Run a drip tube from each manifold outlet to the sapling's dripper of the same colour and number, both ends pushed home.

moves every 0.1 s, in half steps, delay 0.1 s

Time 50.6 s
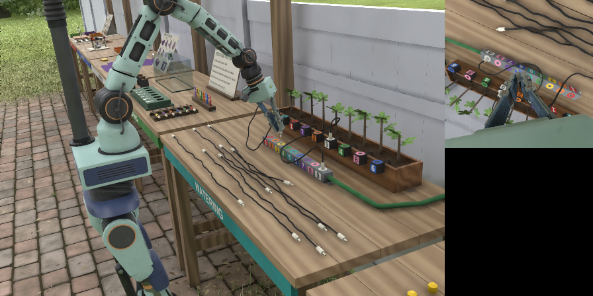C521 R538639661539592501422532553010e448519633

R483502566528522490500
R486506565528522490500
R489512561528520490500
R492516558528522490500
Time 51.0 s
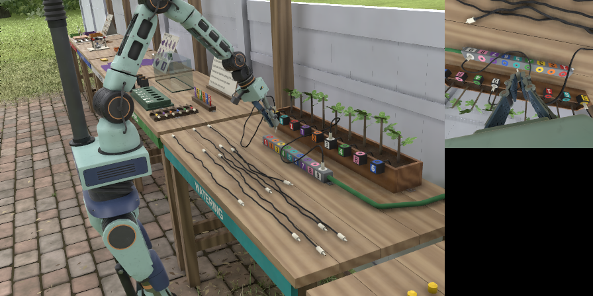C521 R534640675547587514434524571010e444518637

R497522556528522490500
R499528554528522490500
R503534549529522488500
R507540544529522488500
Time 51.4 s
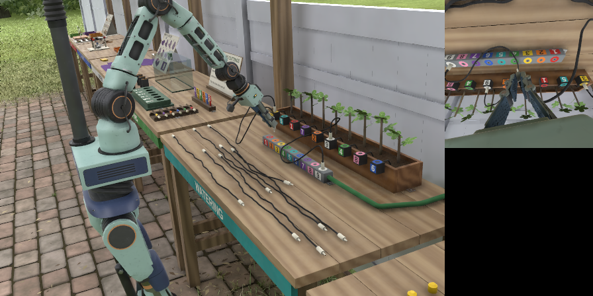C521 R533645687556580523448512585010e442521647

R517546539524518491500
R526552536519514493500
R529548528510508495500
R524538518
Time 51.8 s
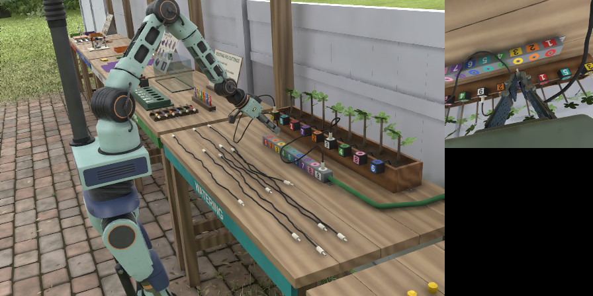C521 R537655695564572528460500592010e446530659

R512518508
hold
R498500499
hold
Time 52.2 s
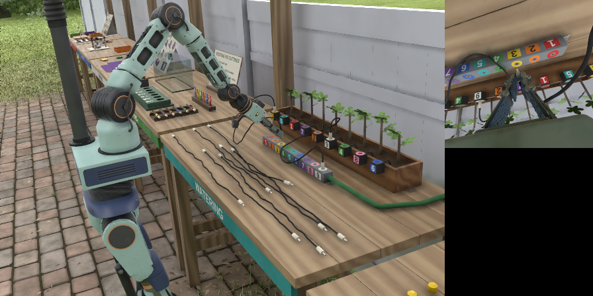C521 R540659697565571528460500592010e449536663

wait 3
R500510500502500501500
R497520501
R497522501502500501500
R497518501
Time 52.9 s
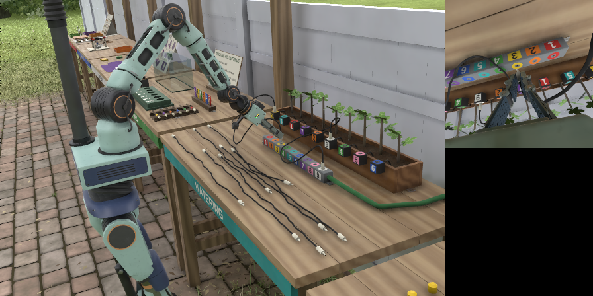C521 R540661697564571528460499592010e450537663

R498516499
R499516497499500502500
R495522496
R493526496496500505500
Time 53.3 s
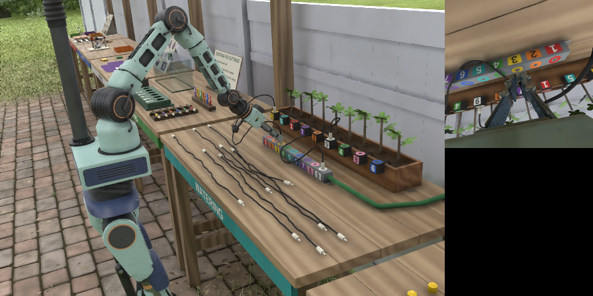C521 R540664697565570529460499592010e451539664

R493528496496500507500
R493536496494500511500
R491542495493500510500
R490544493492500512500
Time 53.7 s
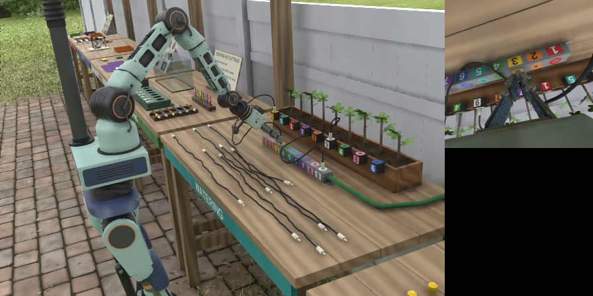C521 R540665697565570529460499592010e452540664

R488548492
R488554492491500514500
hold
R488548492
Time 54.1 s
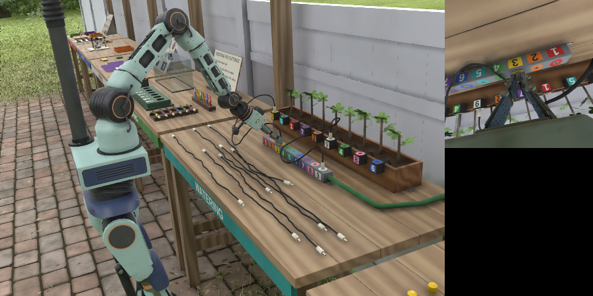C521 R540666697564571529460499592011e453541665

R493524496498500508500
R498502499502500501500
R500498500503500499500
R500496500
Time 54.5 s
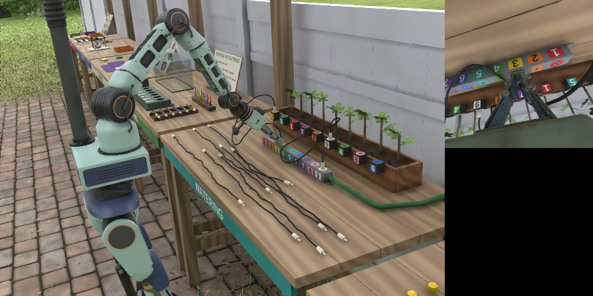C521 R540666697564571529460499592010e452541665

hold
hold
R500496500500500500513
hold
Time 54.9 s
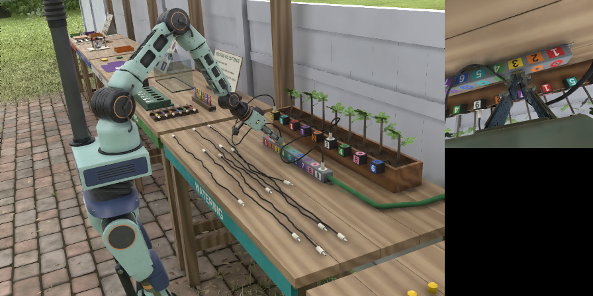C521 R540666697564571529460499592010e452540664

hold
hold
hold
hold
R493494496
